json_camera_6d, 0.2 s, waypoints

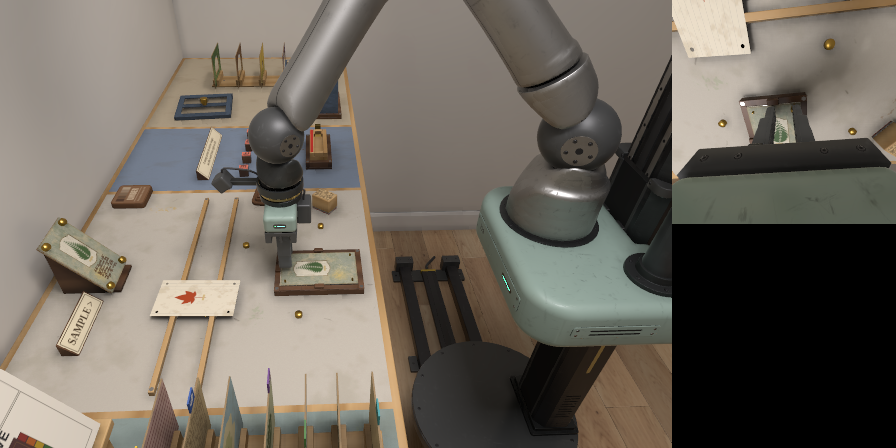R -85 51 794, -1 78 63, -4 -63 77, 22. Base. Camera 574, 1 -78 -63
{"arm": {"position": [-0.085, 0.051, 0.794], "rotation": [-0.999, 0.016, -0.036, -0.038, -0.632, 0.774], "gripper": 0.022}, "base": [0.000, 0.000, 0.000]}

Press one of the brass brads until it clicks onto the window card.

{"arm": {"position": [-0.085, 0.057, 0.800], "rotation": [-0.999, 0.021, -0.034, -0.040, -0.626, 0.779], "gripper": 0.022}, "base": [0.000, 0.000, 0.000]}
